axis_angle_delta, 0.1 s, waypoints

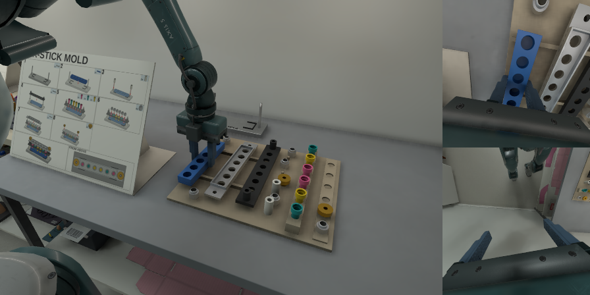R 317 -153 492, 0 0 -100, 0 100 0, 110. L 154 509 33, 0 0 -100, 93 -37 0, 36. Base. Camera 246 -42 425, -7 84 -54, 100 8 0

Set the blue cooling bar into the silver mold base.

right position: 0.0 0.0 0.0
left position: 0.1 0.1 0.7; rotation: -0.06 0.04 1.00 0.5; gripper: 2.5
base: 0.0 0.0 0.0
